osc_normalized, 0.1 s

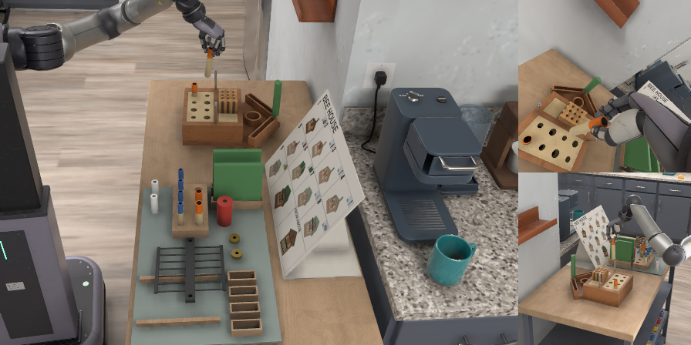R 161 -600 1095, 13 7 -99, -33 -94 -11, 10, tips 13 28 104, 20 50 105, 5 50 105, -8 36 47. Base. Camera -1289 -403 1897, 74 -19 -65, -19 -98 6

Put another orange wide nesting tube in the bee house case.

[0.018, -0.004, -0.138, 0.007, -0.011, 0.044, 1.00, 0.000, 0.000, 0.000, 0.000, 0.000, 0.000, 0.000, 0.000, 0.000, 0.000, 0.000, 0.000, 0.000, 0.000, 0.000]
